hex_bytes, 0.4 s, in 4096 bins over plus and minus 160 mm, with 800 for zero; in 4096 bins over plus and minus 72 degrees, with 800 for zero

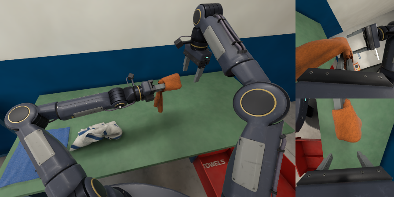R 193 334 487, 0 100 1, -33 -1 94, 80. L 87 375 450, 94 -1 34, 15 -89 -43, 6. Base. Camera 1501, 0 71 70, 100 0 0

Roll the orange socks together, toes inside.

7FC7FE8018008008004627F78008017FE7FCC55FDE800800800
